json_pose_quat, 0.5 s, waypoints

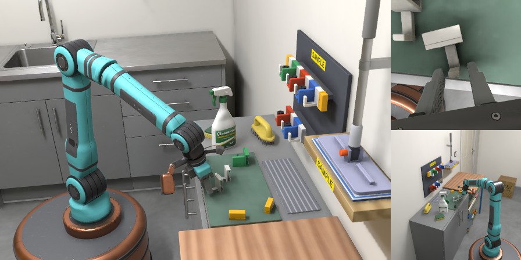R 541 -406 835, 25 7 -96, 27 -96 0, 32. Base. Camera 385 -1684 1730, 9 88 -46, 99 -12 -5
{"arm": {"position": [0.541, -0.406, 0.835], "rotation": [0.019, -0.982, -0.137, -0.131], "gripper": 0.032}, "base": [0.000, 0.000, 0.000]}

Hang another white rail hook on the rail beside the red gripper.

{"arm": {"position": [0.541, -0.406, 0.839], "rotation": [0.018, -0.982, -0.139, -0.128], "gripper": 0.000}}
